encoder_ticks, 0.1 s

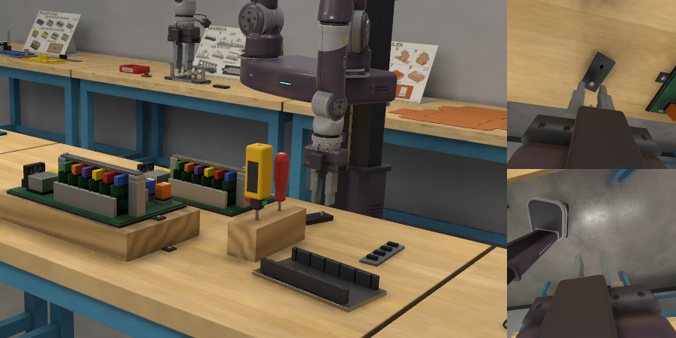R joints 72 -1 38 108 0 35 -93, 153 -478 1131, 0 0 -100, 34 -94 0, 34. L joints 42 2 91 87 -39 0 17, 207 319 913, 0 0 -100, 34 -94 0, 26. Torso joints 869. Base. Camera 1322 1680 1415, -54 -81 -24, -83 55 4
2871,2038,2478,3281,2052,2442,993,34,2525,2076,3082,3037,1608,2045,2236,26,869,0,0,2048

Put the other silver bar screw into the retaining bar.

2871,2038,2478,3281,2052,2442,993,34,2524,2085,3125,2983,1610,2045,2235,26,869,0,0,2048
